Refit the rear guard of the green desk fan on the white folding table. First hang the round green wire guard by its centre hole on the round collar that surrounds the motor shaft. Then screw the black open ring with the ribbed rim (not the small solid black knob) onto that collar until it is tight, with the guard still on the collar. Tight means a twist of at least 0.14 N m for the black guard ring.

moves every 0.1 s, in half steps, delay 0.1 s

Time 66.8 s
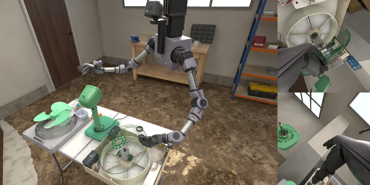C532 R377648562458550424495415447096t515488623i526605624m505606625r484606622l460602603e469663629 L496692421412454508546411496002t515462624i521446624m505444626r489448621l468436609e601671476

L524404487
L517438491
hold
hold
L498500502
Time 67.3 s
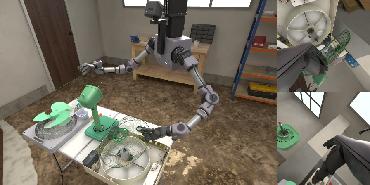C532 R377648561458550424495415447096t515488623i526605624m505606625r484606622l460602603e469663629 L500676419411454508546411496002t515462624i521446624m505444626r489448621l468436609e613657468

hold
L500498498501500504500
B497493501
B490480501
B483466502
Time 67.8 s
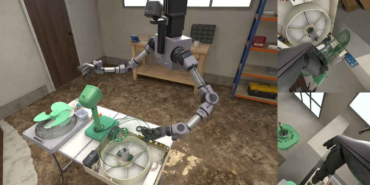C532 R377648562458549424495415447096t515488623i526605624m505606625r484606622l460602603e469663630 L500676420412453508547412496002t515462624i521446624m505444626r489448621l468436609e613658469

B477455502
B474448502
B472446502
B473447503
B476453503
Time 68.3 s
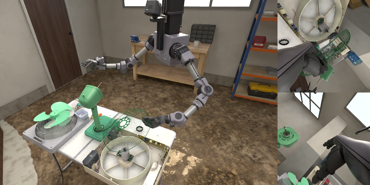C532 R378648589458550424496415447096t515488623i526605624m505606625r484606622l460602603e470663655 L503676448412453508547412496002t515462624i521446624m505444626r489448621l468436609e615658494

B481462502
L499496496499500504500 B488476501
B495490500
hold
L499496492t503471486m500512494r500504498l500501500
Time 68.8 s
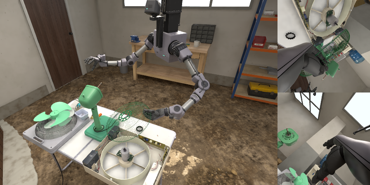C532 R379648605459550424496415447096t515488623i526605624m505606625r484606622l460602603e470663673 L504676464412453507547412496002t515462624i521446624m505444626r489449621l468436609e616658514

hold
hold
hold
hold
L485484529513506504500
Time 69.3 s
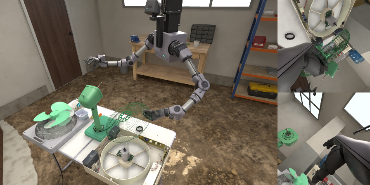C532 R379648604459550424496415447096t515488623i526605624m505606625r484606622l460602603e470663673 L504676463412453507547412496002t515462624i521446624m505444625r489449621l469437609e616658513

L469468563528514507500
L462460580534518508500
L461460578534518506500
L463460578533518502500
L464458580533520500500i499510496l500501500
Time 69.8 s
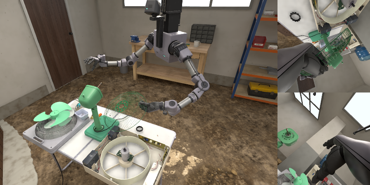C532 R379648604459550424496415447096t515488623i526605624m505606625r484606622l460602603e470663673 L496668479415448505548418470002t515462624i521446624m505444626r489448621l469437609e616659515

L462456582533520500500
L462458582532520496500
L462458582531520492500
L462456582531520490500
L463456578528520489500
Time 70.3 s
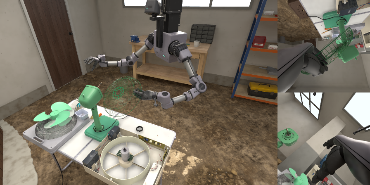C532 R379648604459550424496415447096t515488623i526605624m505606625r484606622l460602603e470663673 L487658501413451505536428440002t514462624i521447624m505444625r489447622l469438609e612664517

L461456578528520485500
L458458573527518481500t506471486i499508496r501507497l500501500
L458458569527514479500
L455456565526512477500
L454456559526510475500
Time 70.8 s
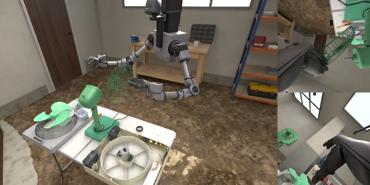C532 R379648604459550424496415447096t515488623i526605624m505606625r484606622l460602603e470663673 L476647520407465508515441421001t514462624i521447623m505445625r489447622l469439609e599670519

L452456549525506471500
L453454543523502469500i499507497r501508496l500501500
L451454533523498469500
L452456527523496471500
L453456519523492471500
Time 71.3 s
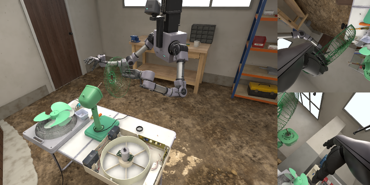C532 R379648604459550424496415447096t515488623i526605624m505606625r484606622l460602603e470663673 L462636532400492504500458409001t514462624i521447623m505445625r489447622l469439609e571673521

L454456514524488473500
L457454508522484474500
L458454504522482476500
L459452499522478478500
L465456498521480482500
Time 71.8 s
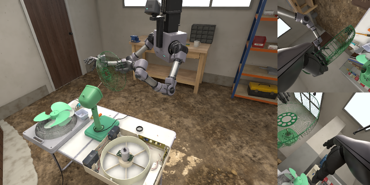C532 R378648604459550424496415447096t515488623i526605624m505606625r484606622l460602603e470663673 L451626534402517490506475403001t514462624i521447623m505446625r489447622l469439609e549667522

L479470498514486489500
hold
L500498500
L500500500502500502500
hold
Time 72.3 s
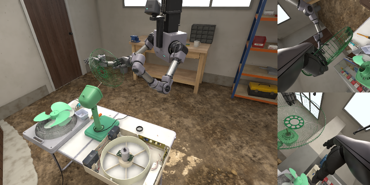C532 R379648604459550424496415447096t515488623i526605624m505606625r484606622l460602603e470663673 L448622533404523485511481402000t515462624i521447623m505446625r489448621l469438609e543664523

hold
hold
hold
L504514487506496499500
L508530474511492494500
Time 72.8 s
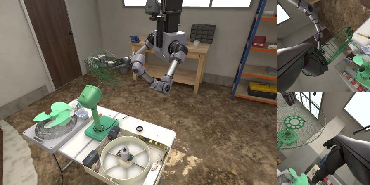C532 R378648604459550424496415447096t515488623i526605624m505606625r484606622l460602603e470663673 L448623532404524484511482402000t515462624i521447623m505446625r489448621l469438609e544665522

L510540466513490492500
L508538466513490492500
L506538466513490494500
L506534468513490494500
L507522481508492497500t505472487i500507498m500509495r501507496l500502500
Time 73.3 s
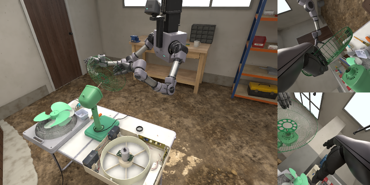C532 R378648604459550424496415447096t515488623i526605624m505606625r484606622l460602603e470663673 L451633524408533480518490402000t515462624i521447623m505446625r489448621l469438609e551666519

hold
hold
Ll500503499
hold
hold
L491504481l499500500
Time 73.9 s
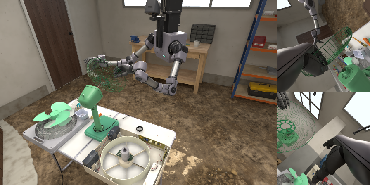C532 R379648604459550424496415447096t515488623i526605624m505606625r484606622l460602603e470663673 L451635522409535478521492403000t516462624i521447624m505447624r489449621l469440608e554667519

L481510461500502502500
L474514448
L475514450
L477514453
L480514457
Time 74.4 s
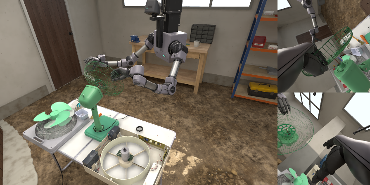C532 R379648604459550424496415447096t515488623i526605624m505606625r484606622l460602603e470663673 L446638512409535479519492402000t516462624i521447624m505447624r489449621l469439609e552664517

L483512462
L484510466
L490506479
hold
hold
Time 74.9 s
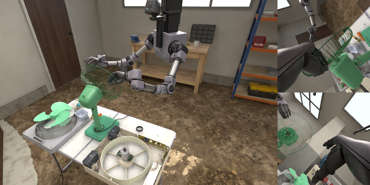C532 R379648604459550424496415447096t515488623i526605624m505606625r484606622l460602603e470663673 L442641504409535479520492402000t516462624i521447624m505447624r489449621l469439609e549661516

hold
L497500494500498502500
L494502487t504472487m500508496l499501500
L493504483
L493504483500500502500
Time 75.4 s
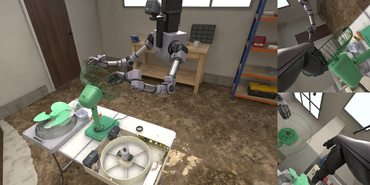C532 R379648604459550424496415447096t515488623i526605624m505606625r484606622l460602603e470663673 L442641502409535478521491403000t515462624i521447624m505447624r489448621l469439609e549661515

L491504483
L491504485
L494502491
L499500496
hold
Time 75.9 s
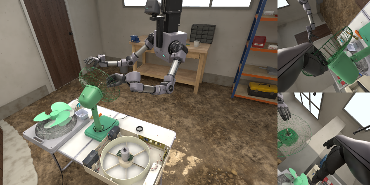C532 R379648604459550424496415447096t515488623i526605624m505606625r484606622l460602603e470663673 L440642499409534478521491403000t515462624i521447624m505447624r489448621l469439609e548660515

hold
L497500494
L494502489
L493502485
L494504487
L497502492
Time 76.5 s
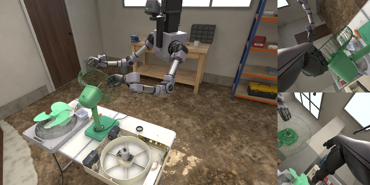C532 R379648604459550424496415447096t515488623i526605624m505606625r484606622l460602603e470663673 L439643497409534478521491403000t515462624i521447624m505447624r489448621l469439609e547659514

Lt503473487m500507496l499502500
hold
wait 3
L498498498
hold
hold
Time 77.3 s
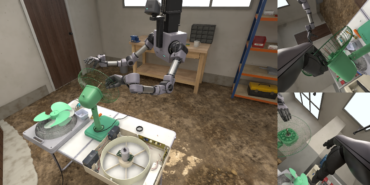C532 R379648604459550424496415447096t515488623i526605624m505606625r484606622l460602603e470663673 L439643496409534478521491403000t515462624i521447624m505447624r489448621l469439609e546658514

hold
L500500500500500500500t501486495i500503499m500503499r500504498l500501500
Lt500501500i500501500m500501500r500501500l500500501
Li500499500m500499500r500499500l500499500
Lr500499500
L500500500t500499499i500498500m500497500r500498500l500498500
Lt500500499i500498500l500498500
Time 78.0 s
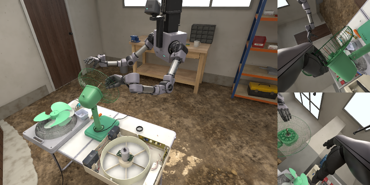C532 R379648604459550424496415447096t515488623i526605624m505606625r484606622l460602603e470663673 L439643496409535477521491403005t515465624i521445624m505445624r489446621l469437609e546658514

Lt500504499i501494500m500494500r500495500l499496500
Lt500509500i501488501m500490501r499489500l499495500
Lt500512501i501486502m500487501r499491500l498489500
Lt500512501i501486502m500487501r499489500l498488500
Lt500511500i501488500m500488500r499490500l498489500
Lt500511500i501488500m500488500r499489501l498490500
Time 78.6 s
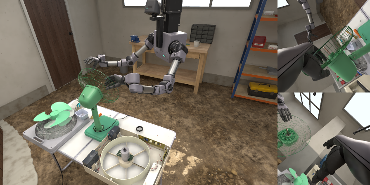C532 R379648604459550424496415447096t515488623i526605624m505606625r484606622l460602603e470663673 L439643496409534478521491403036t515479624i523427626m505428625r487432621l466423609e546658514

Lt500511500i501488500m500488500r499488501l498489500
Lt500511500i501488500m500489500r499487501l498491500
Lt500511500i501489500m500489500r499486500l498492498
Lt500510500i501492500m500491500r499487499l499493497
Lt500506500l499495498
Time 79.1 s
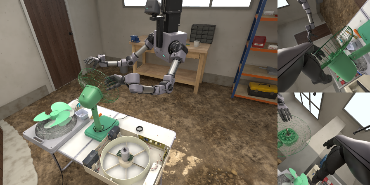C532 R379648604459550424496415447096t515488623i526605624m505606625r484606622l460602603e470663673 L439643496409534478521491403067t515494624i524411625m505412625r486414622l463411609e546658514

Li500499500
Ll500498499
hold
Ll500499500
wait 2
R510534531512502508500t500501500i500499500m500499500r500499500 L514492501
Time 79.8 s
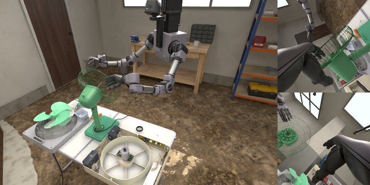C532 R379648604459550424496415447096t515488623i526605624m505606625r484606622l460602603e470663673 L439643496409534478521491403075t515498624i525408625m505408625r485408621l463409609e546658514

R519570560524502518500m500498500r500498500l500499501 L529482503
R526590579530502521500t500504501i500498501 L540478507
R528586576531500523500t500501501m500498500r500498500 L540476509
R530582576533498523500r500499500l500499500 L543470515
R536582577535496522500t500501500i500498500m500498500r500499500l500499501 L553464523
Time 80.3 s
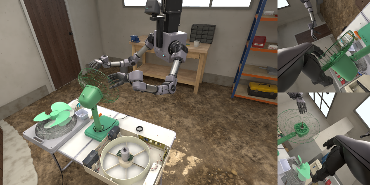C532 R383664618450557434506427432096t515491624i526604625m505604625r484604622l461601604e477668685 L446639497409535477521491403075t515498624i525408625m505408625r485408621l463409608e552659512

R543582578535492522500i500499500r500499500 L561466534
R546578577535490522500t500502500i500499500m500498500l500501500 L560474538
R550572576535486524500r500498500l500499501 L548506538502500500500
R555570578537484524500t500501500i500498500m500498500l500501500 L535540536504500497500
R561568576536480522500r500498500l501498501 L527566538506498497500
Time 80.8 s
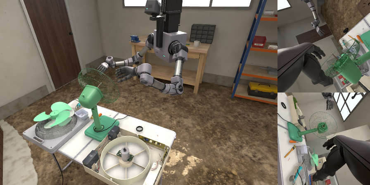C532 R395687640441563450527457414094t515492624i526602625m505602625r484602622l461600604e490671708 L460634506409535477521491403075t515498624i525408625m505408625r485408621l463409608e569661508

R566564575538478522500t500502500i500498500m500498500l500499500 L523574538506498497500
R570558571536474522500i500499500m500498500r500498500l501498501 L526576540503500495500
R573554568536470520500t500503500i500498500l500499501 L530572541503500495500
R577550563534466518500m500498500r500498500 L534570543506498497500
R580544561533462516500t499502500i500498500l500499500 L537568546508498497500
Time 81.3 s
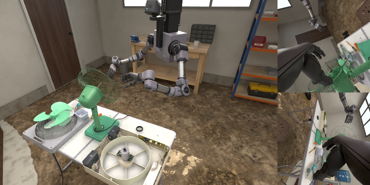C532 R413703660438566458552495415088t516495624i525598625m505599625r485600622l462596606e502665727 L468653517411539477522494403075t515498624i525408625m505408625r485408621l463409608e583669514

R583540554531460515500m500498500r500498500 L541564547508498497500
R585536552529456513500t500502500i500498500m500498500l500501499 L543560549508498497500
R588532547526454511500m500498500r500497500l500500501 L548558550508500497500
R589528545524452510500t500502500i500498500r500498500l500499501 L550554554508500497500
R586522539519452507500m500498500r500497500l500499501 L550546554508498497500
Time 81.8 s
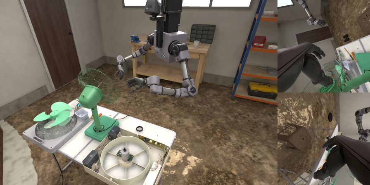C532 R436712673445570453578523443083t515498624i525596625m505597625r485597622l462596606e510652741 L479669529412543479524500403075t515498624i525408625m505408625r485408621l463409608e600673522

R590520539517450503500t500502500i500498500l501497501 L555544555508498497500
R592516534516450501500m500497500r500498500 L557540557509498496500
R587514529514452501500m500498500 L554534553509498496500
R554508519508470499500l500499501 L534520532506498497500
R522502508l500498501 L514506512
